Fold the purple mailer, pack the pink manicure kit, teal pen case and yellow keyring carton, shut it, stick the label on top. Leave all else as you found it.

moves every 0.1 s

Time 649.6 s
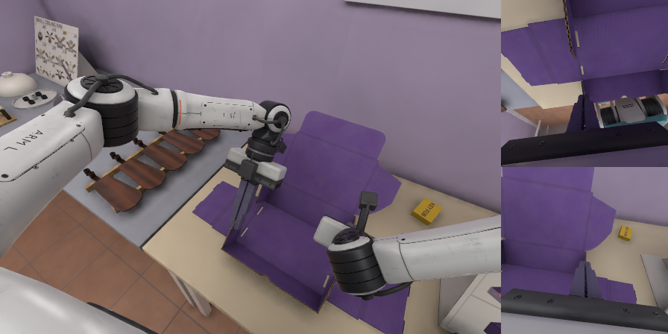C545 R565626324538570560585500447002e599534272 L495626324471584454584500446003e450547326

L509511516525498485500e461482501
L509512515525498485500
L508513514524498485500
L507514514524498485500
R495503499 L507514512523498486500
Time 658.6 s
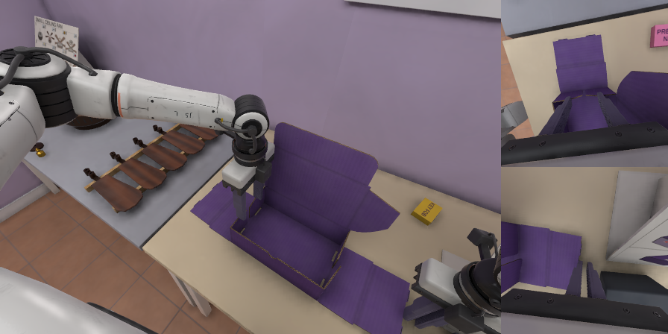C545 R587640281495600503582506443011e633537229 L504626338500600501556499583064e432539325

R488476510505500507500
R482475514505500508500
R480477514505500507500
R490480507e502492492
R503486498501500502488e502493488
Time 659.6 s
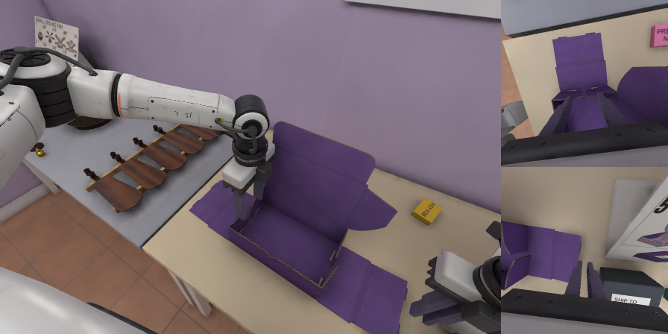C545 R588635281493600504582508443013e635535225 L504626338500600501556499583064e432539325

R498525501501503501500
R495517504504504506500
R493507506507504510500
R492496506508503512500
R491487506508503513500
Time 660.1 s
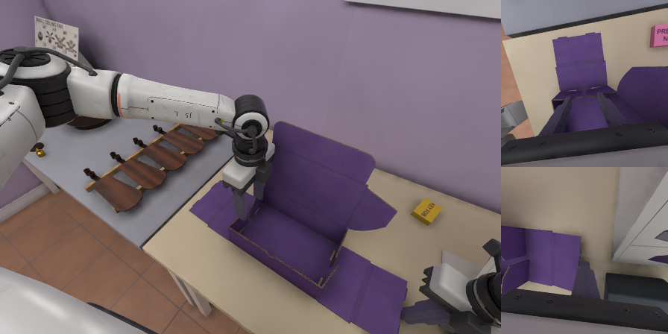C545 R585641282481597513577523440000e636540220 L504626338500600501556499583064e432539325

R489484508508503514500
R485485511509503514510
R483492513508502512509
R483500512506501509528e500502501
R486506510504500505500
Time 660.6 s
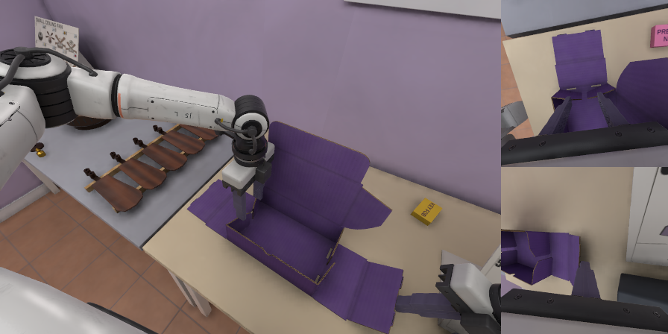C545 R578636287461588526566546441000e637541211 L504626338500600501556500583064e432539325

R489506507503500503540
R491499505503500504538
R491490506503500505528
R487485509504500506500
R481483513505500508500
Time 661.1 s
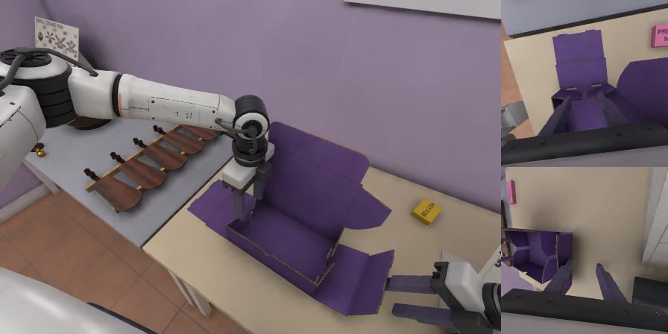C545 R573634290454583532562555445058e637542212 L503626338499600500556500583065e432539325

R477485516506500508503
R475489518505500508500
R473492519505500508500 L499508499
R475495519505500507500
R484498512
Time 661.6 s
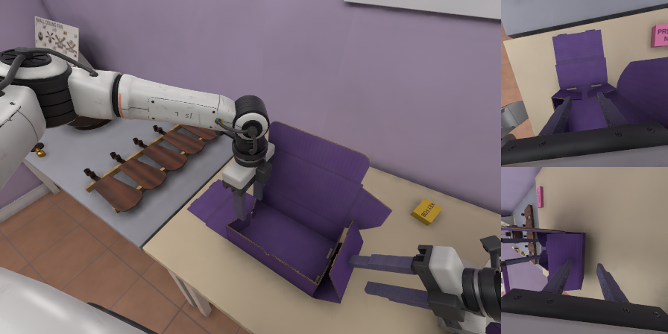C545 R560627299443572540553569451061e636545216 L504626338500600500556500583064e432539325

hold
R499502501500500500497
R500502501
hold
hold
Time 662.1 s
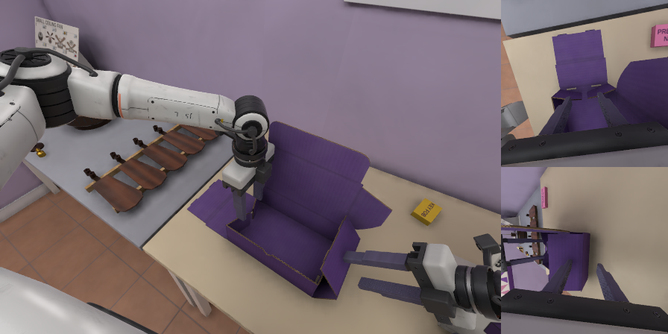C545 R559627300442570541552571452058e636545217 L504626338500600501556500583064e432539325

hold
hold
hold
R490498509500499499500e497496517
R480494516500498498503e495493529
R479493517500497497500e494492530
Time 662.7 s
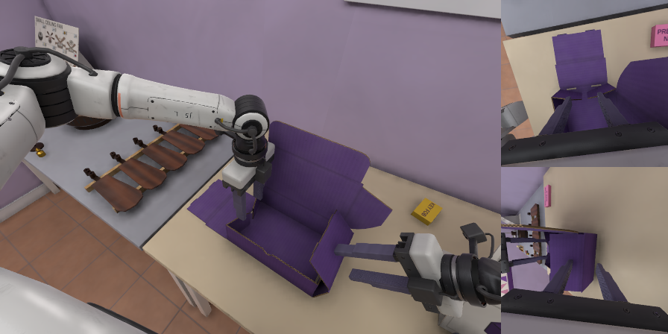C545 R553624304442571540554570454058e635543223 L504625338500600501556500583064e432539325

R483495514500497497500
R485497513500497496497
R485501513499497494506
R487506511496497491500
R490510508494497488500
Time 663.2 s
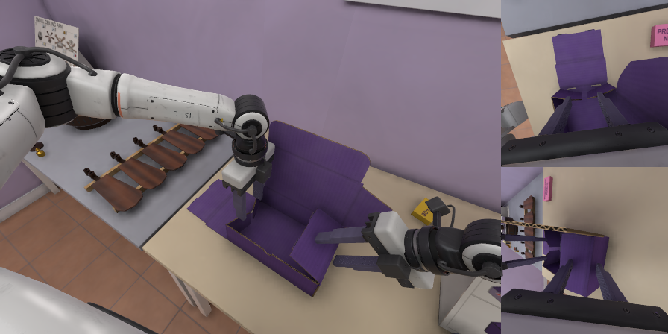C545 R546625310449579535564562455057e630540238 L504625338500600501556500583064e432539325

R494513505492498486500
R498515503491500486503
R500516501490500485500
R501515500489500485489
R501515500489500484500e469489535
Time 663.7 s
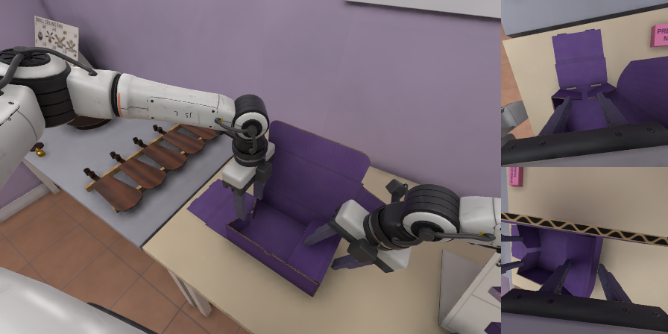C545 R545631311469593521577537448067e619535256 L504625338500600501556499583064e432539325

R501515500489500484479
R503514499488500484500
R502513499489500485490
R505511497490500486484
R505508496492500488482
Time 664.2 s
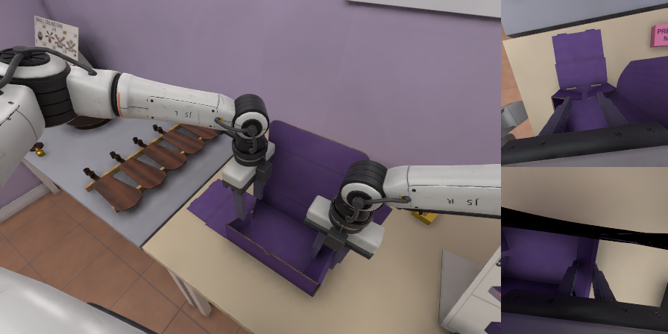C545 R547636309499600501582501443032e601532271 L504625338500600501556499583064e432539325

R506505496494500492500
R507504495495500494490
R507504495496500495490
R507504495497500496490
R508503494498500497500
